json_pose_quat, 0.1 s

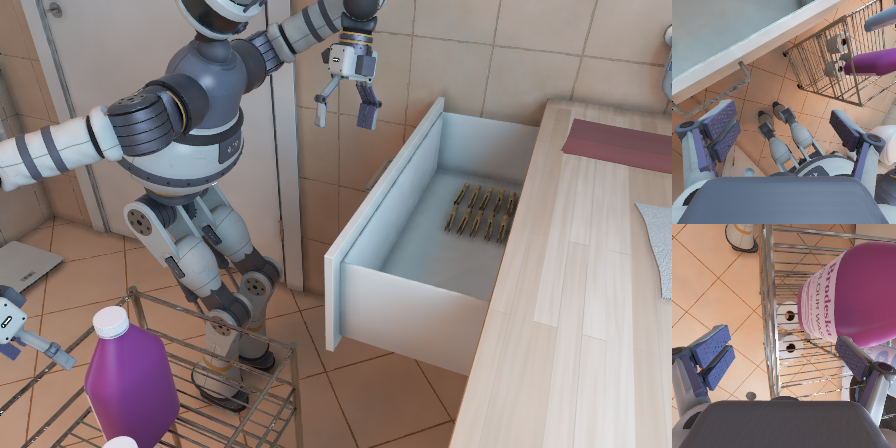R 77 -565 62, 21 29 -93, 98 -6 20, 120. L 367 -11 286, -1 -34 -94, -46 -84 30, 110. Camera 742 -917 739, -32 75 -58, 92 40 0
{"right": {"position": [0.077, -0.565, 0.062], "rotation": [0.031, -0.705, -0.685, -0.180], "gripper": 0.120}, "left": {"position": [0.367, -0.011, 0.286], "rotation": [0.167, 0.958, -0.231, 0.037], "gripper": 0.110}}

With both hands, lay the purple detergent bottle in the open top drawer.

{"right": {"position": [0.085, -0.567, 0.073], "rotation": [0.033, -0.705, -0.681, -0.198]}, "left": {"position": [0.356, -0.047, 0.263], "rotation": [0.221, 0.927, -0.298, 0.054]}}
